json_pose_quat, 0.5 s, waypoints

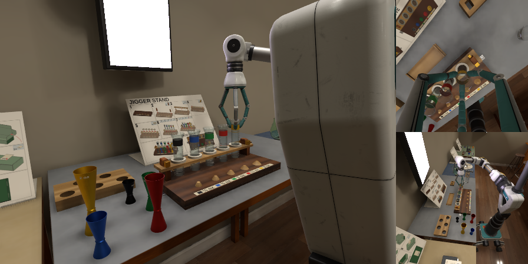R 477 -356 154, -2 2 -100, -98 -18 2, 26, tips 0 -18 199, 18 10 199, -17 10 199. Base. Camera -12 303 308, 71 -67 -21, -69 -72 -3
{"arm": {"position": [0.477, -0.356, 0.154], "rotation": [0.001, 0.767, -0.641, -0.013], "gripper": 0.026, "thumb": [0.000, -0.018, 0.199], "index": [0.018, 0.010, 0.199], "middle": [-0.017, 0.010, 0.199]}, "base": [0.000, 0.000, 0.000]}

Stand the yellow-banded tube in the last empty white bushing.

{"arm": {"position": [0.477, -0.357, 0.141], "gripper": 0.011, "thumb": [0.000, -0.009, 0.196], "index": [0.002, 0.001, 0.194], "middle": [-0.001, 0.002, 0.194]}}
